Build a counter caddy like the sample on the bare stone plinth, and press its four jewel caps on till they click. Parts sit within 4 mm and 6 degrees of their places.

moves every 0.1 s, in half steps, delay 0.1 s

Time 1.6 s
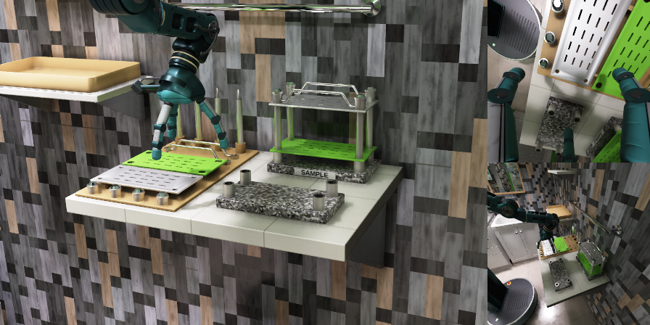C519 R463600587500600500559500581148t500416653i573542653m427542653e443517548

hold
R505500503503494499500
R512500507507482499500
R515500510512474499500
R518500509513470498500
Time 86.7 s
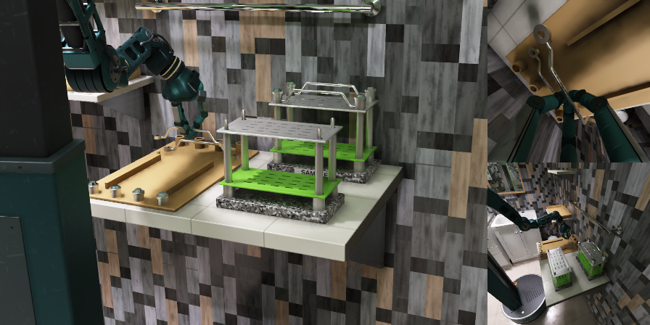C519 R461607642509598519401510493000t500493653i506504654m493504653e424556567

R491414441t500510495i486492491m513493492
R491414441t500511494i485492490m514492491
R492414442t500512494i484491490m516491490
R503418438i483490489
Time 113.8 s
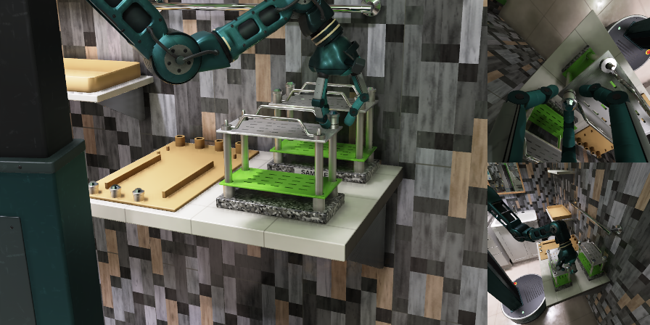C519 R540584568500600501401500516039t500472653i524514652m476514652e464548547

R498468504497500501500t500506500i497498501m504498501
R500472500m504498500
R500482500t500506500i495497500m505497500
R500490500t500506500i495497500m505497500
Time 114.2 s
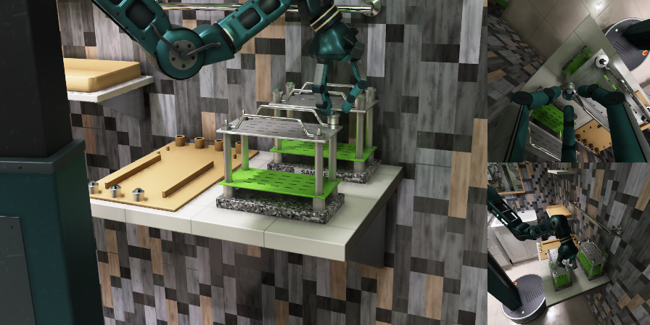C519 R540578569500600500401500516032t500477653i522513653m479512653e466546548

R500494500t500506500i495497500m505497500
Rt500506500i495497500m505497500
Rt500506500i495497500m505497500
Rt500506500i495497500m505497500
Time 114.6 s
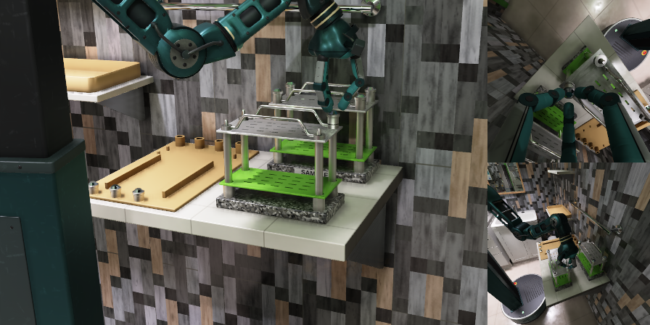C519 R540577569500600500401500516016t500486653i515509653m485508653e467545548

Ri495497500m505497500
R500502500t500502499i498499499m503499499
Rt500507496i491495495m509495495
R498504499t500500499i497499500m502499500
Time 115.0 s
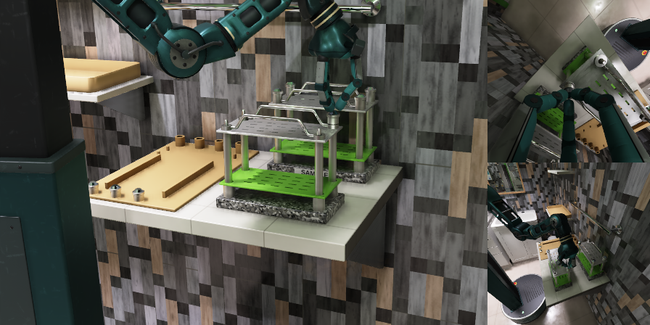C519 R540577569500600500401500516005t500491652i510506652m491505652e467546548

R498504499t500499501
R500506500
R500510500
R498516499
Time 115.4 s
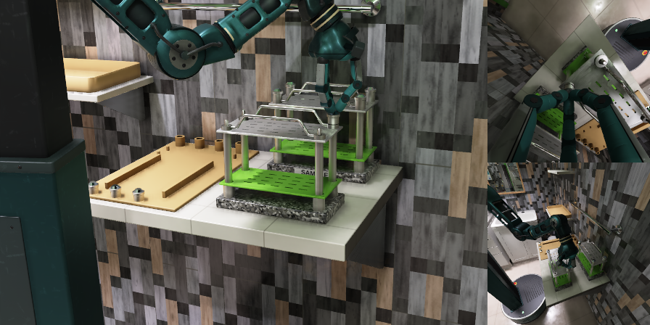C519 R540578569500600500401500516004t500490652i509505653m491505653e466546548

R498524499
R497534501
R497536501
R498536499
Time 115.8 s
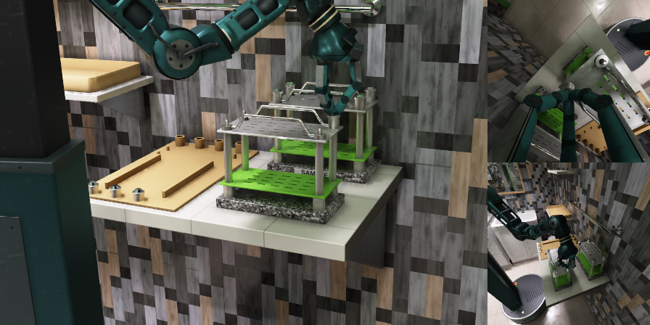C519 R539578569501600500401501516005t500490653i509505652m491505653e466546548

R498538499i499500500m501500500
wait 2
R498520499t500493499i505503500m495503500
R494500499t500486499i511506500m489506500
R477476501t500479499i518510500m482510500
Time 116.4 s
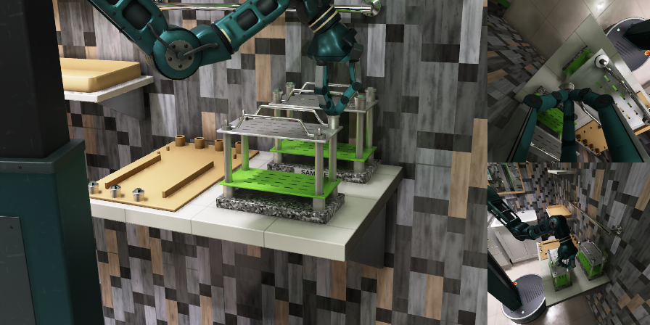C519 R539578569501600500401501516006t500489652i510506652m490506652e466546548

R451454503500498500500t500486500i513508500
R419464503t500495501i506504501m493504501
R399486503500498500500t500501501i500500501m500500501
R393500505t500502501
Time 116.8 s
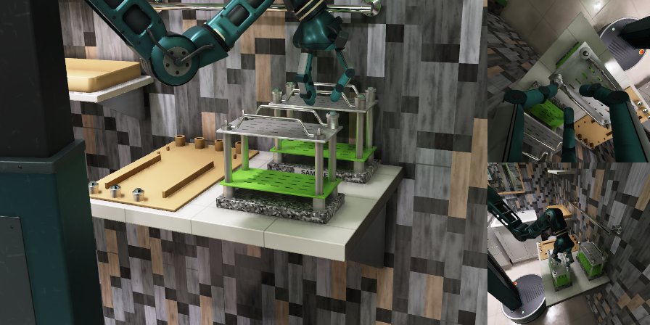C519 R526572569500600500401500516042t500471652i525514652m474515652e457552548

R397504507499498502500m502499500
R399504507499496502500t500501500
R397504507
R395502506499498502500
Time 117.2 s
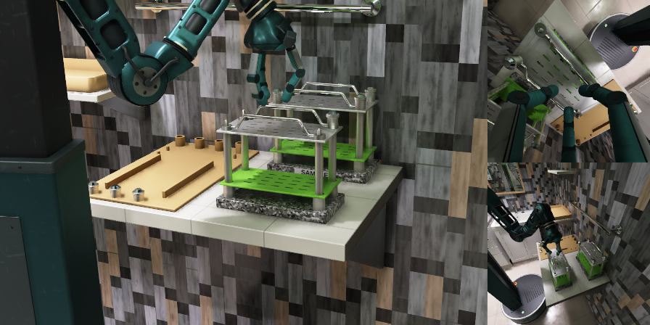C519 R506572571501600500401501514039t500472653i524514653m476514653e446558547

R395502506499498502500
R395506506
R397512507501498503500
R403526508501496503500
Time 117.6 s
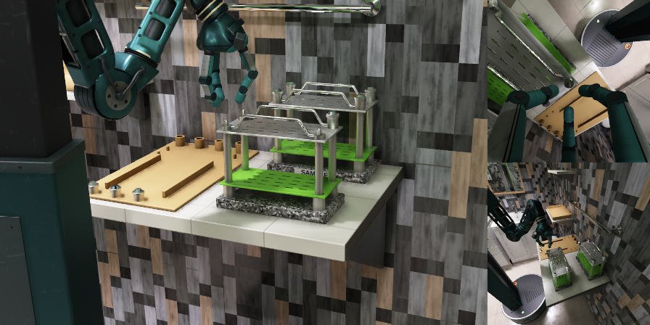C519 R483573572501600500401501512038t500473653i524514653m476514653e432563543

R408542508499496502500
R417558508
R427570509501498503500
R435578511501496503500
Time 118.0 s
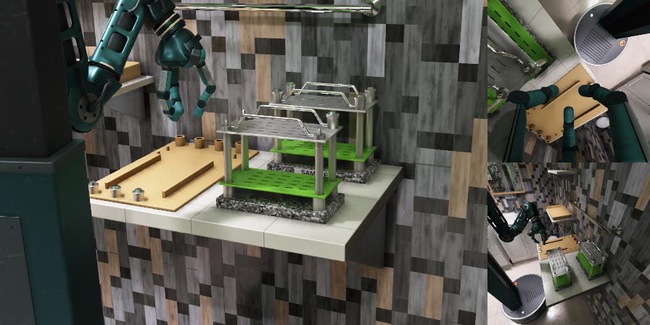C519 R463581574501600499401501510038t500473653i524514653m476514653e419566533

R440582511
R440584511
R440582511502498501500
R445574509
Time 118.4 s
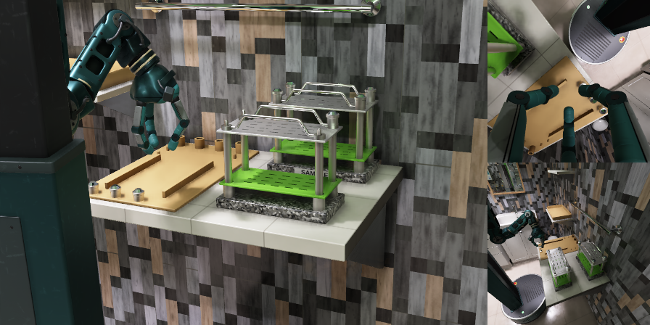C519 R449599577500600499400500508038t500473653i524514653m476514653e413566520

R453564507500498500500
R468544506
R482526504
R492512502
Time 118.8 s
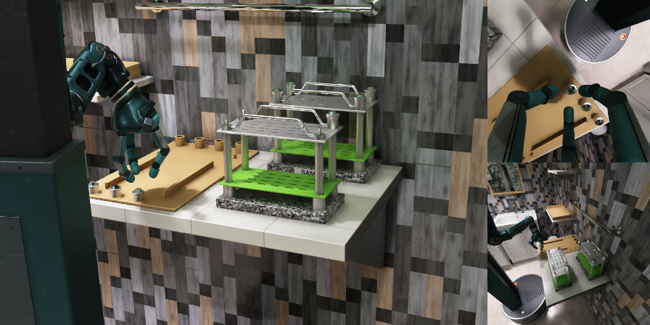C519 R439613579501600499400501507038t500473653i524514653m476514653e414566515

R495504502
hold
R500500500
hold
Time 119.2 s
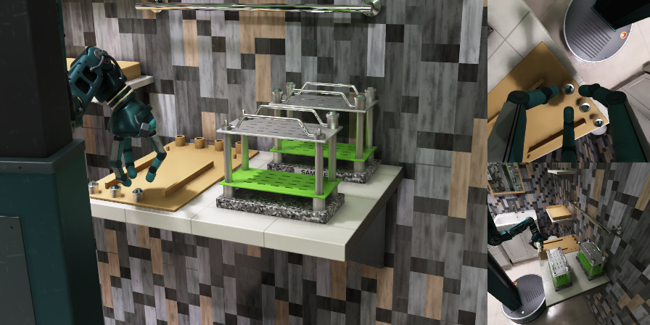C519 R438615579500600500400500507038t500473653i524514653m476514653e414565515

hold
R502512501
R502526501
R500534500
R500536500
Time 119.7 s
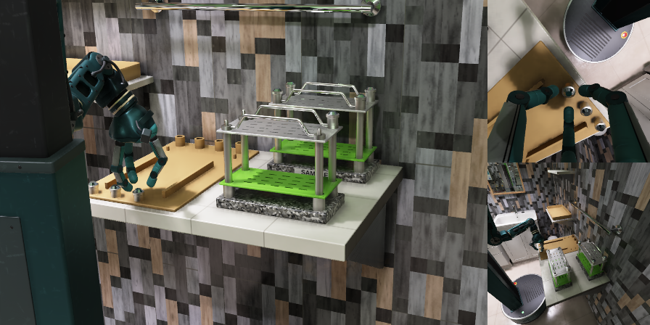C519 R438619579500600499400500507038t500473653i524514653m476514653e414565515

R499530502
R500522500
R500512500
hold
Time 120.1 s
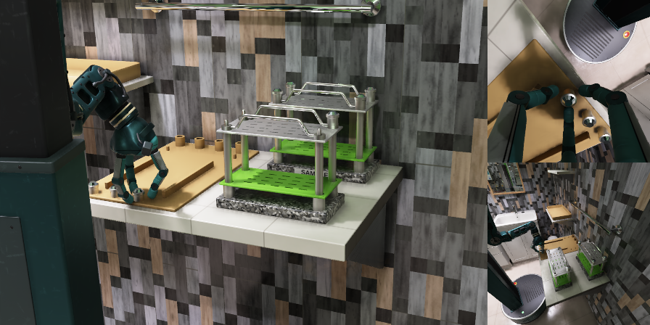C519 R438625579500600499400500507038t500473653i524514653m476514653e414565515

hold
Rt500503500i497498500m503499500
Rt500509500i492495500m507496500
Rt500512500i489494500m511494500
Rt500505498i493496497m508496497
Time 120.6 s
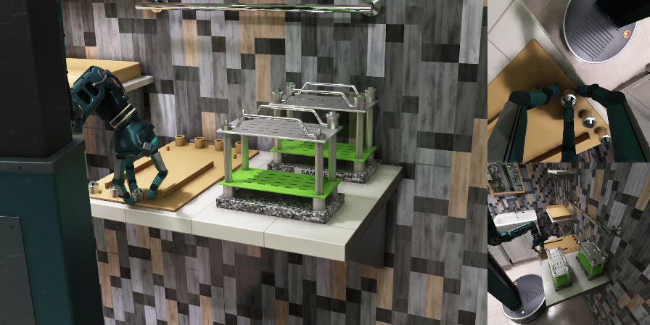C519 R438625579500600500400500507033t500476653i521512653m478513653e414565515

Rt500514493i481489489m519489489
Rt500511494i483490490m515491491
Rt500513495i484491492m515491493
Ri484490491m515491492
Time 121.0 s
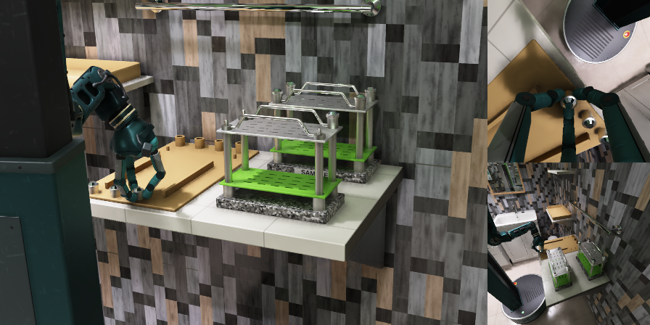C519 R438625579500600499400500507016t500484651i514508651m486508650e414565515

Rt500514494i483490490m516491491
Rt500514493i482489489m517490490
Rt500515492i481488488m518489489
R500496500t500516491i480488487m519489488
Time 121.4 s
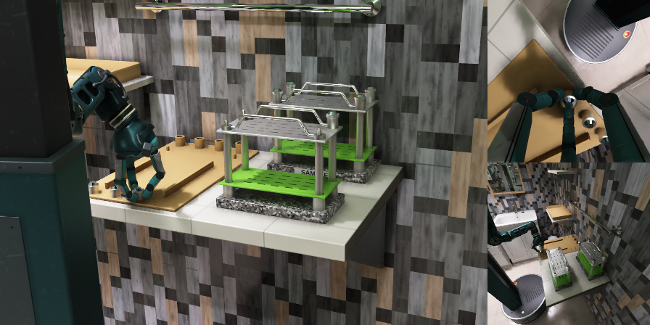C519 R438625579500600499400500507016t500484651i514508651m487508651e414565515

R502478501t500517491i479487487m519488488
R506458501i478487486m520487487
R522432501t500518490i477486485m521487486
R540414501502500501500t500519489i477486484m522486485
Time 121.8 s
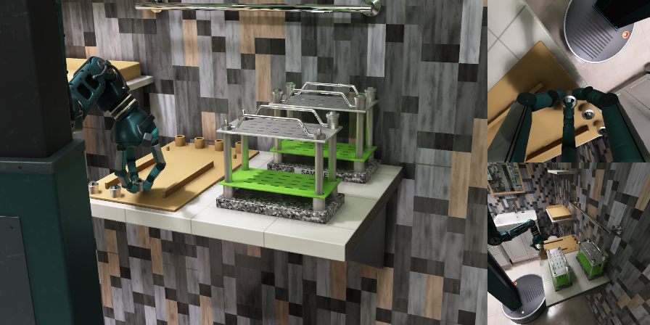C519 R439618579500600500400500507015t500484651i514508651m487508651e414565515

R554406501502502501500t500520489i476485484m523486484
R559408500501504498500t500521488i475485483m524485483
R561410501i474484482m524485483
R563410501501502498500t500522487i474484481m525484482
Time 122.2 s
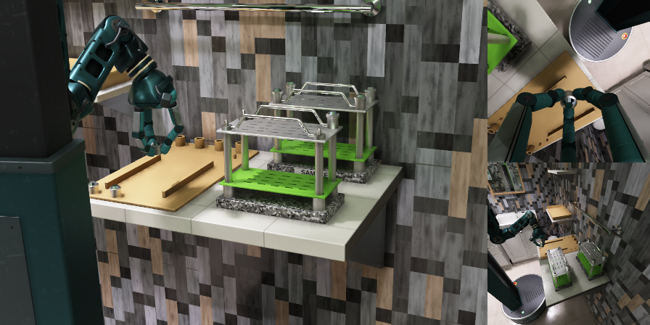C519 R451598579500600501400500508015t500484651i514508651m487508651e413566521

R566410499501502498500t500523486i473483480m526484481
R571416494501502498500t500524486i472483479m526483480
R580432486499504497500t500524485i471482478m527483479
R589450477t500525484i471482477m528482478
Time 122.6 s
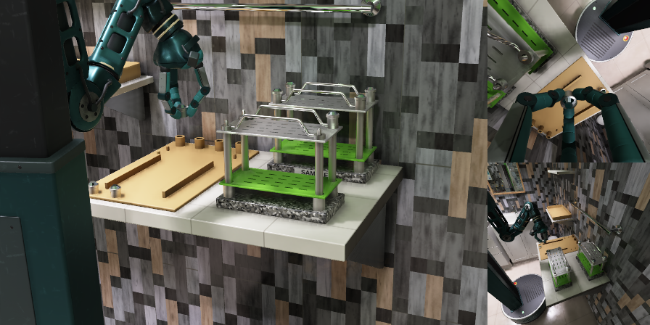C519 R466579578501600503401501510015t500484651i514508651m487507651e420566536

R596470467498502499500t500524485i472482478m527483479
R600486460498504499500i472482478m527482479
R599496458498504499500t500527483i469480475m530481475
R600500456498502499500t500528482i468480473m531480474
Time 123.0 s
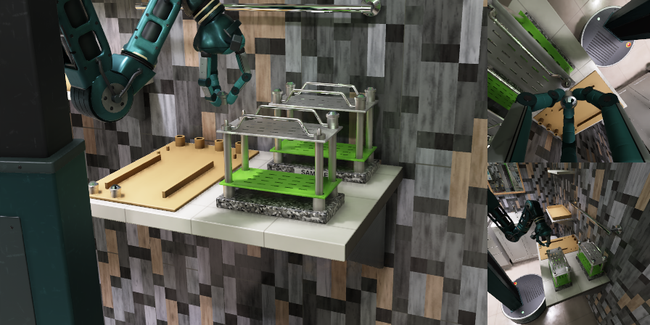C519 R488573570501600501401501513014t500484651i514508651m487507651e432563542

R602500457498502499500t500528481i467479472m531480473
R602500457498502499500t500529480i467479471m532479472
R602502457498504499500t500530480i466478470m533479471
R598504459498504499500t500530479i465478469m533478470
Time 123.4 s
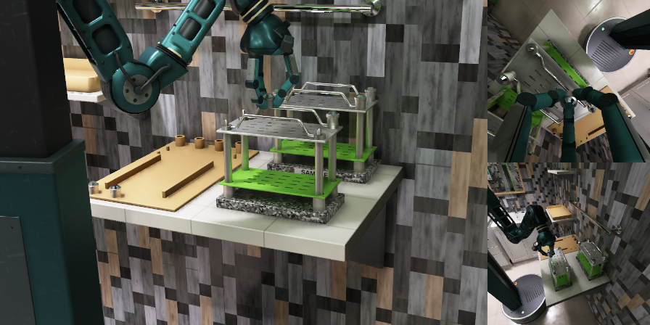C519 R510573560500600500401500515014t500485651i513508651m487507651e446559542

R590510462t500531479i465478468m534478469
R579516467500502500500t500531478i464477467m534478468
R553522481t500532477i464477466m535477467
R527522492t500533476i463476465m535477466
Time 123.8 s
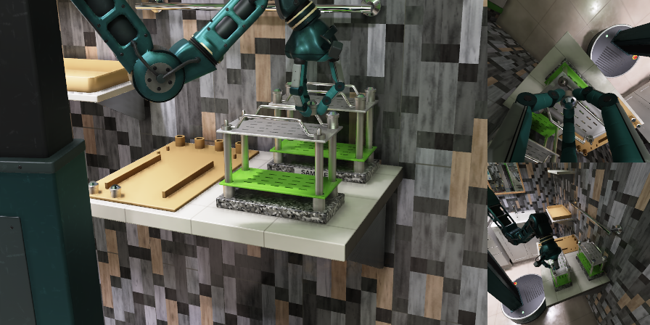C519 R529575551499600500401499517014t500485651i513508651m487507650e458554540

R508516498t500531478i465477468m534478469
Rt500526483i470480476m528480476
R499502502t500525484i472481478m527481478
Ri472481478m527481478
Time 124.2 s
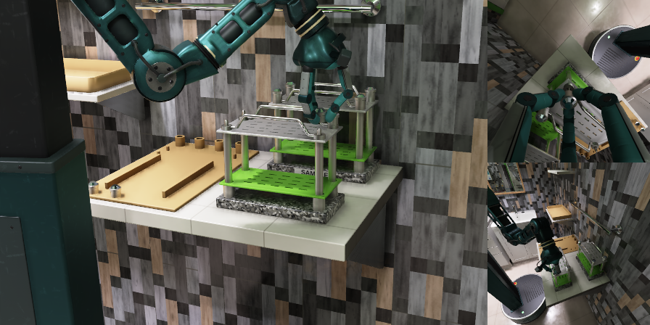C519 R531578550500600500401500517014t500484651i513508651m487507651e459553539

Ri472480477m527481478
Rt500526484i471480477m527480478
Ri472480477m527480477
Ri472480477m527480477
Ri472480478m527480478
R499510502i472480478m527480478
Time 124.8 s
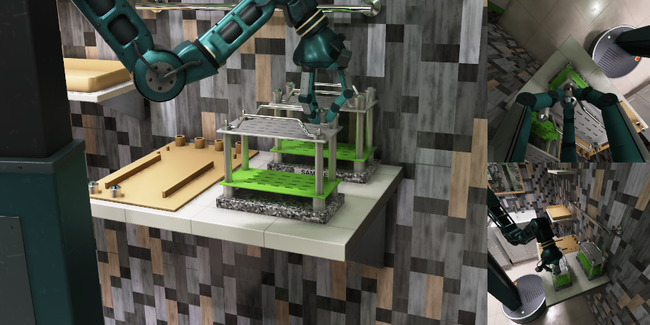C519 R531578551500600500401500517014t500484651i513508651m487507651e458553539

R499518502i472480478m527480478
R497520501i472480478m527480478
R497518501i472480478m526480478
R500516500i472480478m526480478
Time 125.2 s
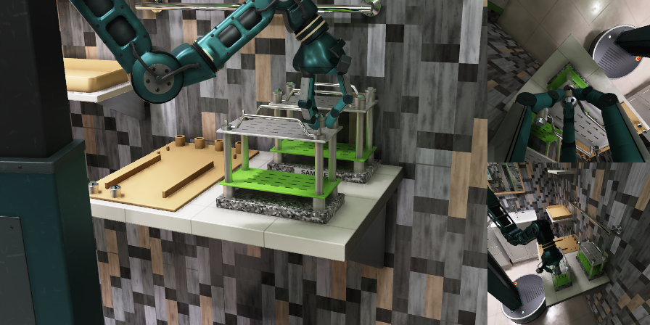C519 R531581551500600500401500517014t500484651i513508651m487507651e457554538

R500514500i472480478m526480478
Ri472480478m526480478
R500502500i473480478m526480478
Ri473480478m526480478
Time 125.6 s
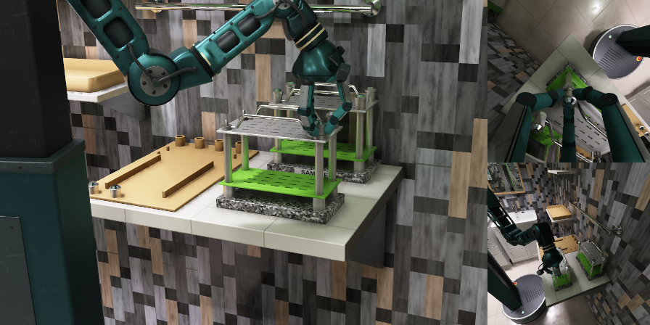C519 R531584551500600500401500517014t500484651i513508651m487507651e456555538

Ri473480478m526480478
Rt500520488i478484485m521485485
Rt500507497i492494496m507494496
Rt500499500i501500500m499500500
Rt500499500
Rt500499500i501501500m499501500
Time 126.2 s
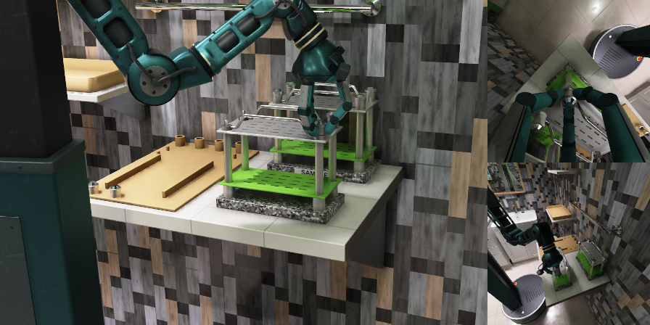C519 R531584551500600500401500517018t500482651i515509652m486508651e456555538

Rt500498500i501501500m499501500
Rt500494500i506503500m495503500
Rt500490500i510506500m490506500
Rt500492501i508505500m492505501
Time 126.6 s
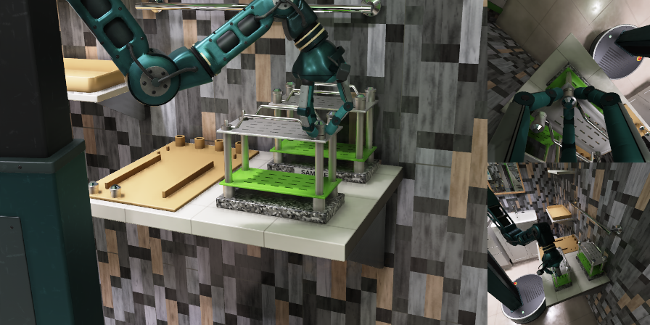C519 R531584551500600500401500517022t500480651i517510652m484509651e456555538

hold
hold
hold
R500486500
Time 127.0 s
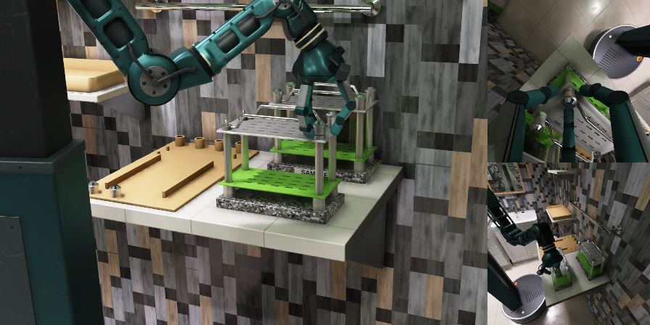C519 R531584551500600500401500517040t500472652i525514652m476514652e456555538

R501472498t500503500i498499500m502499500
R503470499t500505500i497498500m504498500
R500474500t500505500
R500482500t500505500i497498500m504498500
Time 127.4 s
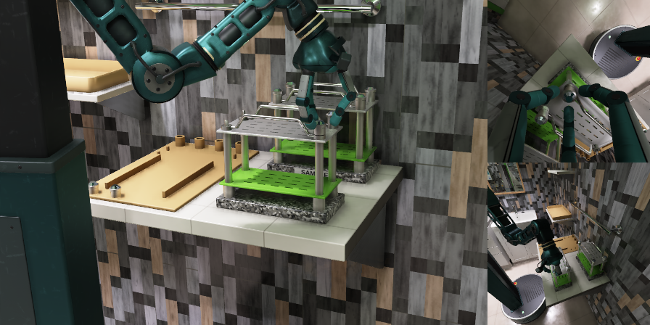C519 R531579551500600500401500517035t500475652i523513652m478513652e458554539

R500490500t500505500i497498500m504498500
R500494500t500505500i497498500m504498500
Rt500505500i497498500m504498500
Rt500505500i497498500m504498500
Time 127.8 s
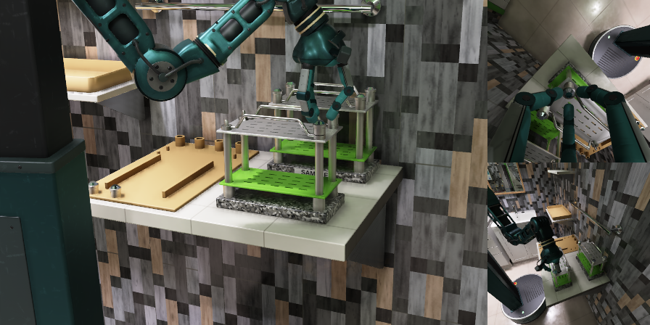C519 R531577551500600500401500517025t500481652i520511652m482510652e459553539

Rt500505500i497498500m504498500
R500502500t500505500i497498500m504498500
Rt500505500i496498500m504498500
Rm504498500
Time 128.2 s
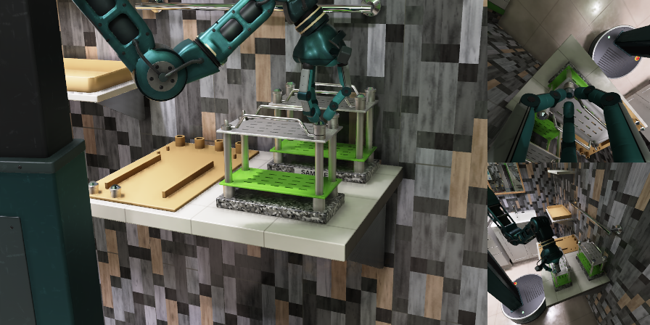C519 R531577551500600500401500517014t500488653i516509652m487507652e459553539

R500502500i496498500m504498500
R500504500i496498500
R499506502i496498500
R499510502i496498500
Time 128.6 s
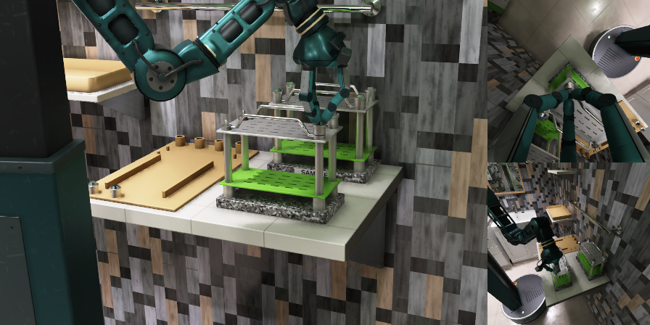C519 R531577551500600500401500517007t500490652i512507652m490506652e459553539

R498516499t500503498i497498498m504498498
R496522498t500499500i498499500m501500500
R496530498t500499500
R498532499t500502499i496498498m504498498
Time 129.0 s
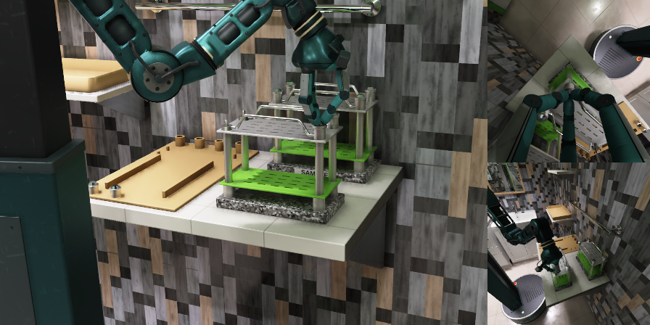C519 R531578551501600500401501517006t500490652i511506652m491505652e458554539

R498534499t500505498i493496497m507496497
R498536499
hold
hold
R497516501t500502499i495497498m505497498
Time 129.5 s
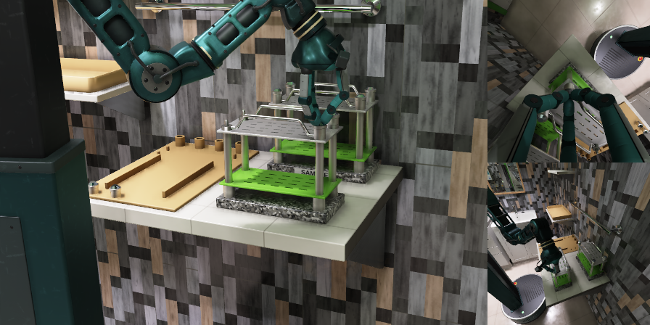C519 R531579551502600500401502517005t500491652i511506651m491505651e458554539

R495496502t500494500i502501500m497502500
R475474509499498502500t500485501i510506501m489506501
R447458519t500483501i513508501m485508501
R418468527500496500500
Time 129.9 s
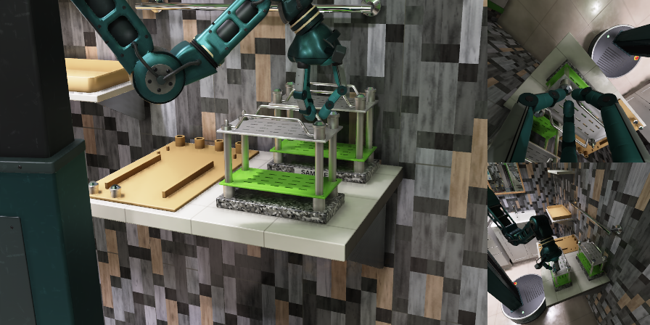C519 R527575552500600500401500516018t500482652i515509652m486508652e457554539

R402488532500496500500
R395500535500496500500t500498500
R400502535
R402504536501496503500
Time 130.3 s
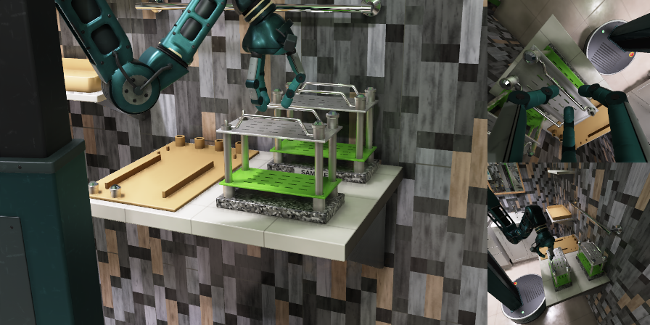C519 R506572560501600500401501513038t500473653i523513652m477513652e446559541

R400504535501496503500
R397502536502496501500
R397504536500496500500
R398514534499496502500
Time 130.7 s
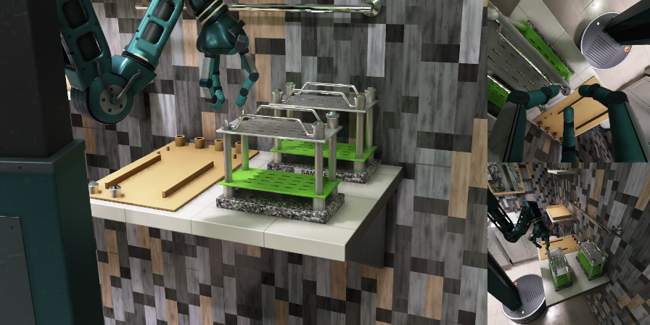C519 R484573568501600501401501510038t500473653i523514652m476514652e433563541

R402526532501496503500
R408540528501496503500
R413552527501496503500
R418562522501496503500
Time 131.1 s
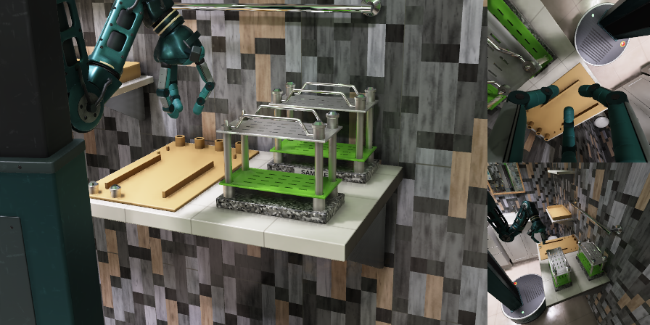C519 R463580575501600500400501507038t500473653i523514652m476514652e420566535

R422570520
R423574521499496502500
R425572522
R424572519501496503500
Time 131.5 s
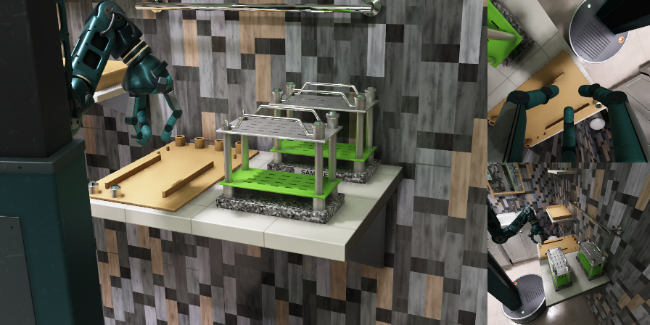C519 R443597580501600500400501504038t500473653i523514652m476514652e414566522

R424572519501496503500
R429566519
R439558517502498501500
R457542513
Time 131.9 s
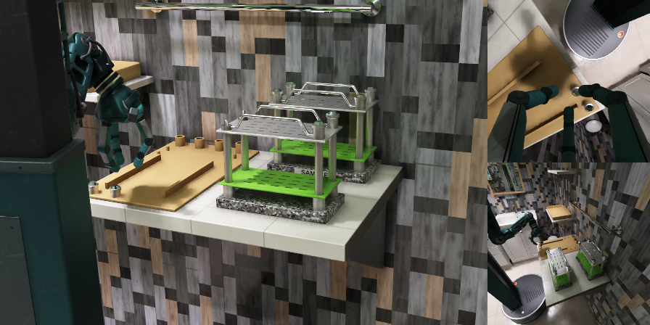C519 R428612584501600500400501502038t500473653i523514652m476514652e415566520

R474524507499498502500
R487510502
R496504503
hold
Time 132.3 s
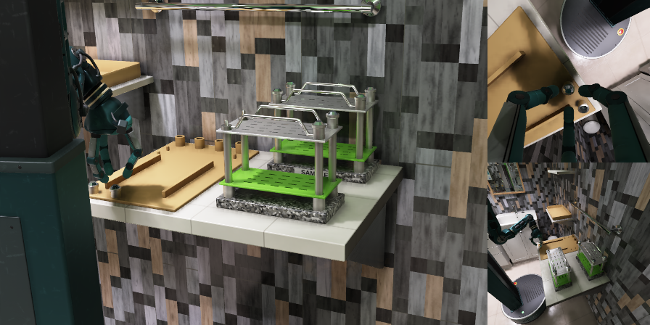C519 R424615585500600499400500501038t500473653i523514652m476514652e416566521

R500500500
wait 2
R500512500
R502526501
R502534501
